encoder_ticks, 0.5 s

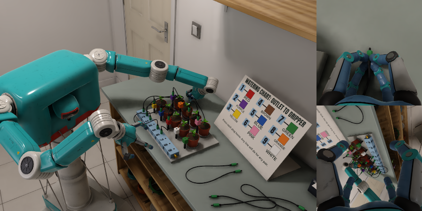R joints 76 26 -25 76 80 -92 -125, 563 -38 248, 13 63 -76, -99 6 -12, 100, tips 0 -57 124, 57 0 123, 0 57 123, -57 0 123. L joints 66 52 -71 18 69 -111 -86, 405 631 14, -67 19 -72, -29 82 49, 5, tips 0 10 119, 10 0 119, 0 -9 119, -9 0 119. Torso joints 388. Base. Camera 1094 -652 1003, -47 66 -59, 81 58 0
2907,2345,1768,2916,2956,1002,629,100,0,-57,124,57,0,123,0,57,123,-57,0,123,2798,2637,1245,2255,2832,782,1074,5,0,10,119,10,0,119,0,-9,119,-9,0,119,388,0,0,2048

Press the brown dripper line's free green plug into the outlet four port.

2907,2345,1768,2916,2956,1002,629,101,0,-57,124,57,0,123,0,57,123,-57,0,123,2797,2679,1257,2334,2839,753,1107,0,0,-4,110,-11,0,104,0,11,104,11,0,104,388,0,0,2048
